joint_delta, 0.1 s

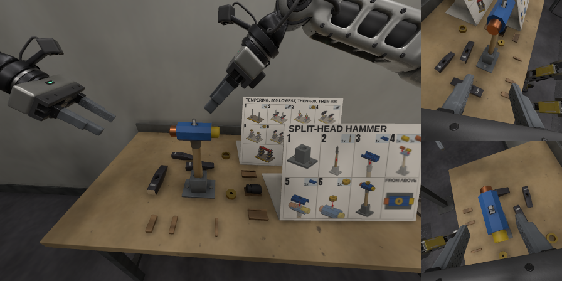R joints 115 49 -86 103 -60 70 -11, 444 -93 347, 22 59 -78, 93 -36 0, 70. L joints 75 44 -41 84 113 -100 133, 473 171 302, -5 -71 -70, -100 6 0, 55. Torso joints 330. Base. Head -12 35. Camera 126 -19 460, 80 -17 -57, -21 -98 0

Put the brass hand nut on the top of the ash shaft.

R556532488552460513647482 L501499500499499500500500 B500500500 E501500
